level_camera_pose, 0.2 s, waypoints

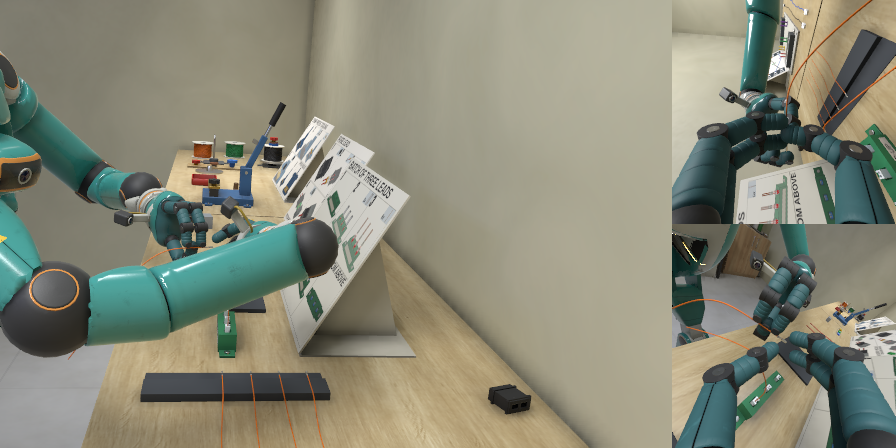R -154 273 963, -60 27 76, 53 -57 62, 10, tips 0 -14 145, 12 14 146, -12 13 146. L -185 269 956, 58 15 -80, -8 99 13, 0, tips 0 5 128, 12 -4 131, -12 -3 131. Base. Camera 435, 2 22 98, 100 -9 0
R462568491440527576553443562010t500500500i500500500m500500500 L454567489558515420492599513000t500500500i500500500m500500500 B500500500

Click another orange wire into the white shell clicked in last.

R461569492440527575553443563011t500501500m500499500 Lt500497499i500503498m500503498
